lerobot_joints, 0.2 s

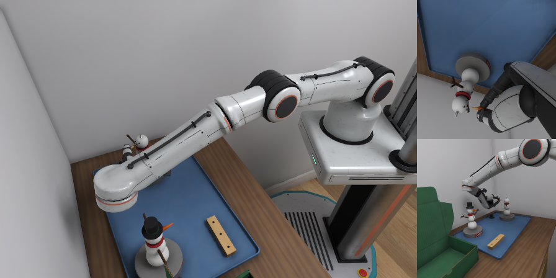R joints -27 74 37 -83 101 -87, 775 97 172, 19 -98 -3, 15 6 -99, 0, tips 21 52 176, 23 77 178, 9 64 89, -15 60 80, -31 60 72. Torso joints 583. Base. Camera 544 743 814, -2 -74 -67, -100 2 1
{"j1.pos": -27.3, "j2.pos": 74.3, "j3.pos": 36.8, "j4.pos": -82.6, "j5.pos": 101.2, "j6.pos": -87.5, "grip.pos": 0, "thumb_x.pos": 21.2, "thumb_y.pos": 52.2, "thumb_z.pos": 176.3, "index_x.pos": 23.1, "index_y.pos": 76.7, "index_z.pos": 178.3, "middle_x.pos": 9.4, "middle_y.pos": 63.7, "middle_z.pos": 89.4, "ring_x.pos": -14.6, "ring_y.pos": 60.2, "ring_z.pos": 79.7, "little_x.pos": -31.4, "little_y.pos": 59.7, "little_z.pos": 72.2, "t1.pos": 583.2, "forward.pos": 0.0, "left.pos": 0.0, "turn_left.pos": 0.0}

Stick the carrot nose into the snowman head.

{"j1.pos": -27.1, "j2.pos": 72.4, "j3.pos": 41.1, "j4.pos": -82.8, "j5.pos": 98.9, "j6.pos": -84.0, "grip.pos": 0, "thumb_x.pos": 22.3, "thumb_y.pos": 62.0, "thumb_z.pos": 173.0, "index_x.pos": 24.2, "index_y.pos": 67.2, "index_z.pos": 174.7, "middle_x.pos": 9.3, "middle_y.pos": 63.6, "middle_z.pos": 89.1, "ring_x.pos": -14.6, "ring_y.pos": 59.8, "ring_z.pos": 80.2, "little_x.pos": -30.8, "little_y.pos": 59.7, "little_z.pos": 72.0, "t1.pos": 583.2, "forward.pos": -0.1, "left.pos": 0.1, "turn_left.pos": 0.0}
